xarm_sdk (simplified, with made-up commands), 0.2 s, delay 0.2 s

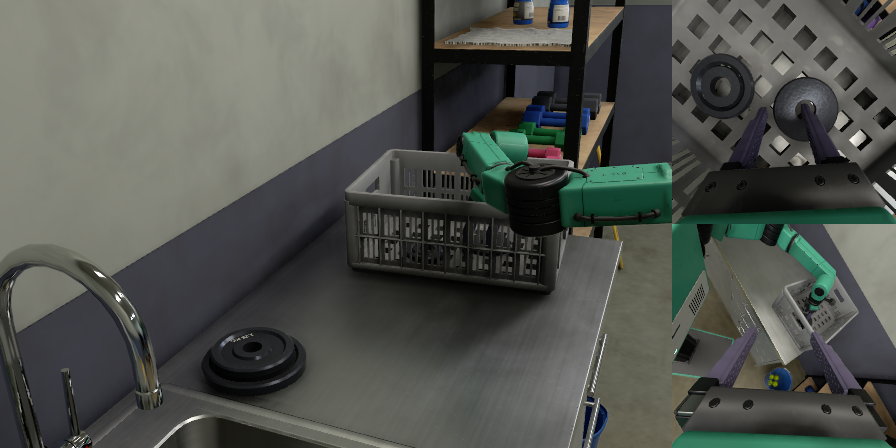R 305 -48 377, 19 73 -66, 92 9 37, 80. L 569 275 30, 35 4 -94, 9 -100 0, 49. Camera -579 1014 625, 87 -33 -37, -37 -93 -5
right.set_servo_cartesian([305.2, -48.0, 376.7, 150.4, -41.0, 116.2])
right.set_gripper_position(850)
left.set_servo_cartesian([568.7, 275.0, 30.0, -179.8, -20.6, 5.3])
left.set_gripper_position(523)

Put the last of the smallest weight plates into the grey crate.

right.set_servo_cartesian([305.2, -48.2, 376.8, 150.4, -41.1, 116.3])
left.set_servo_cartesian([565.6, 274.6, 93.5, -179.8, -20.7, 5.3])
